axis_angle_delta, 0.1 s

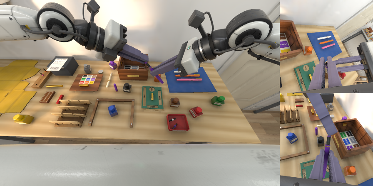R 440 -63 176, 29 63 -72, 91 -42 -1, 12. L 464 -16 219, 28 -77 -57, -30 -64 71, 8. Base. Head 0 56. Camera 141 0 453, 56 0 -83, 0 -100 0

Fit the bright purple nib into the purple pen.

right position: 0.1 0.5 0.6; rotation: 0.79 -0.57 0.22 1.2; gripper: 0.0
left position: -0.3 -0.3 -0.3; rotation: 0.10 0.68 -0.73 0.8; gripper: 0.0
base: 0.0 0.0 0.0
head: -0.1 0.0
